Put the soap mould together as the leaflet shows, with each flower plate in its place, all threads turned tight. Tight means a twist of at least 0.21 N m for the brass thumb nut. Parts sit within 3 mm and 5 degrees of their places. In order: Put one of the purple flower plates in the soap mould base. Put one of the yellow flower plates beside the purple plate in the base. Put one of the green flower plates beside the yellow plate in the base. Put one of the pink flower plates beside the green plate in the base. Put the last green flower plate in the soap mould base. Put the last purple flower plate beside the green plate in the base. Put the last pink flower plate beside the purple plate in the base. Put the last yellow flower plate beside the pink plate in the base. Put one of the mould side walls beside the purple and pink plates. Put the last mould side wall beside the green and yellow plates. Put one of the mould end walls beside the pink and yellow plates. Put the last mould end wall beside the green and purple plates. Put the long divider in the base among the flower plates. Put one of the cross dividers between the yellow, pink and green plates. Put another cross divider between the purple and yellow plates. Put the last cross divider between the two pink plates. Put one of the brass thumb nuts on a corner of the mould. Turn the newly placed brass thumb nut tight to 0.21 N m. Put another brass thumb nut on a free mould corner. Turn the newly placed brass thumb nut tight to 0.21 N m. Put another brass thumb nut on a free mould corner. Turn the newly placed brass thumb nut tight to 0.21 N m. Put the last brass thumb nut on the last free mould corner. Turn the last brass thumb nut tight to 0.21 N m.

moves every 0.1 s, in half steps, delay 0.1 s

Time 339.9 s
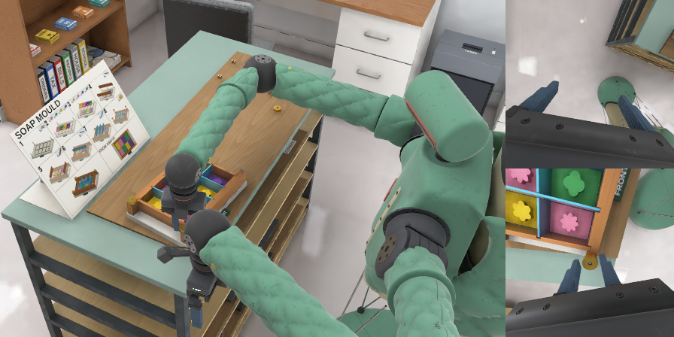C543 R468804508500600500600500499035e520752624 L489760422500600500532500595110e580705333

R504498502500386500500
R502496502502388500500
R502496500502386502500
R502496500500386502500
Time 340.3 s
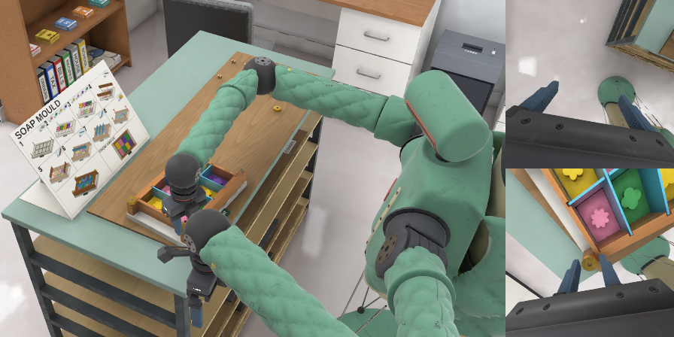C543 R468804509500600500569500572035e520754624 L489760422500600500532500595110e580705333

R502498500500388500500
R502498502502388500500e496502492
R502498500502386500500
R502496502500386500500
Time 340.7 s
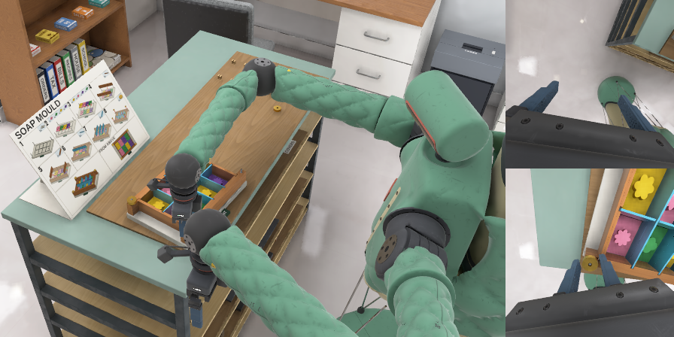C543 R468805509499600500495500600035e520755624 L489760422500600500532500595110e580705333

R502496500500396500500
R504496502500410500465
R504498500502432500500
R502498502500452502500
